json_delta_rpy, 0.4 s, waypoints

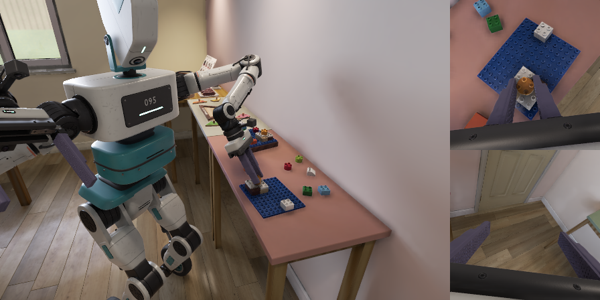R 357 -409 318, 82 -6 -56, 14 -94 31, 128. L 459 171 58, 50 7 -86, 14 -99 0, 31. Base. Camera 775 -547 554, -48 76 -44, 85 53 0

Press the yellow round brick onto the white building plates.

{"right": {"position": {"x": 0.1, "y": -0.1, "z": -0.1}}, "left": {"position": {"x": -0.9, "y": 0.3, "z": -15.8}, "rotation": {"roll": -0.1, "pitch": 0.3, "yaw": 0.0}, "grip": 0.14}, "base": {"forward": 0.2, "left": 0.0, "turn_left": 0.0}}
